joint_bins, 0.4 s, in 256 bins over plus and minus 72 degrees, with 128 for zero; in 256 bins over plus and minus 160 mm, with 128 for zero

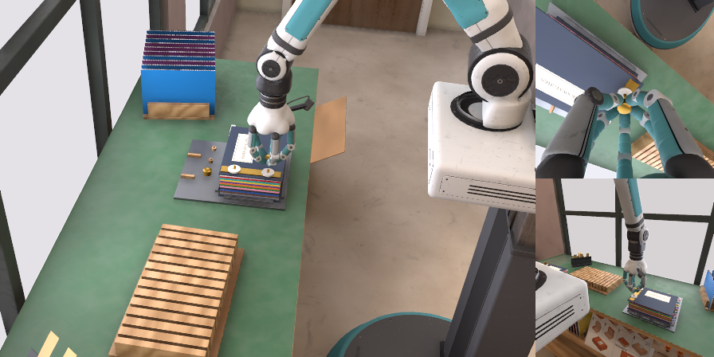R joints 4 34 119 0 27 -80, 506 -30 127, 0 0 -100, 24 97 0, 16, tips 0 -17 145, 16 -5 145, 9 13 145, -9 13 145, -16 -5 146. Torso joints 784. Base. Camera 323 1270 1076, 11 -78 -61, -98 -18 6

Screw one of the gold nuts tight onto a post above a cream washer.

129 129 130 134 122 121 3 128 128 128 128 128 128 128 128 128 128 128 128 128 128 128 128 128 128 128
